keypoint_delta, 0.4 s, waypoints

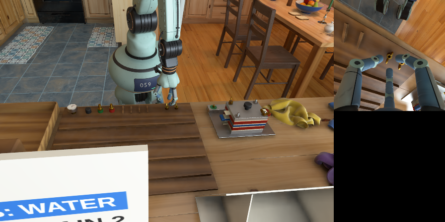R 31 623 841, 0 100 0, 99 0 12, 33, tips 0 -25 147, 22 12 147, -21 12 147. Base. Camera 681, 3 63 77, 100 -5 0

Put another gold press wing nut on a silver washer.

R501535499500499499500499500t500500500i500500500m500500499 B500500500
